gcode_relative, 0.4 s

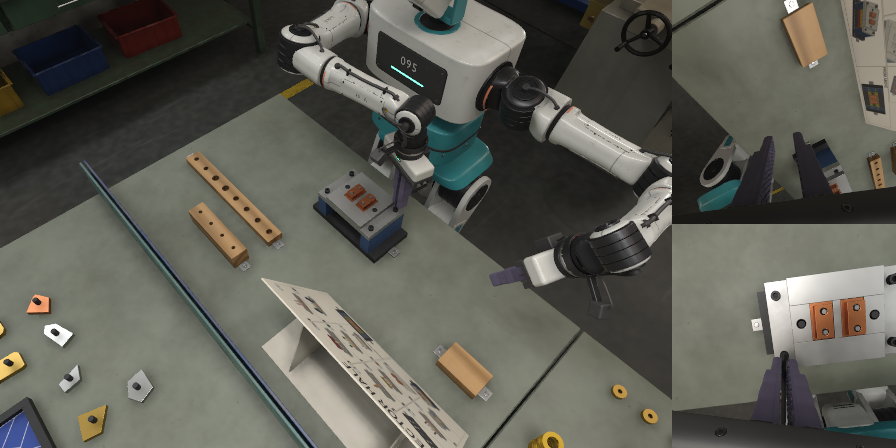R 298 150 126, 0 1 -100, -28 -96 -1, 8. L 340 448 208, 0 -42 -91, 94 -31 14, 26. Base. Camera 869 543 983, -39 -42 -82, -74 67 1

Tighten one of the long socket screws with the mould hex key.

T1 G91 G1 X0.5 Y1.0 Z0.0 A-0.3 B0.3 C-5.3 S0.0
